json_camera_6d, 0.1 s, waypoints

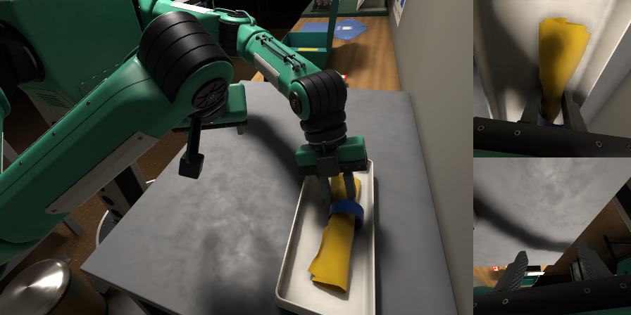R -36 -50 449, 6 20 98, -99 10 4, 74. L 198 87 470, 30 92 26, 84 -13 -53, 29. Camera 417, -10 -76 -65
{"right": {"position": [-0.036, -0.050, 0.449], "rotation": [0.087, 0.974, -0.207, -0.994, 0.097, 0.040], "gripper": 0.074}, "left": {"position": [0.198, 0.087, 0.470], "rotation": [0.456, -0.379, 0.805, 0.836, -0.126, -0.534], "gripper": 0.029}}

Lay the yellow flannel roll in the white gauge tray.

{"right": {"position": [-0.036, -0.050, 0.449], "rotation": [0.087, 0.975, -0.203, -0.994, 0.097, 0.042], "gripper": 0.074}, "left": {"position": [0.196, 0.081, 0.468], "rotation": [0.456, -0.377, 0.806, 0.836, -0.128, -0.533], "gripper": 0.041}}
